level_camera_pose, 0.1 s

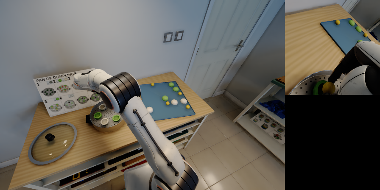R -239 652 604, 0 100 0, 84 0 54, 13, tips 21 42 177, 22 88 179, 9 64 89, -15 61 80, -31 60 72. Base. Camera 748, 0 70 72, 100 0 0
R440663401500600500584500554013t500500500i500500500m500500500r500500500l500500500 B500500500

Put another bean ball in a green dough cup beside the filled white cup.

R440666401500600500584500554000t501508498i501491498l501499500
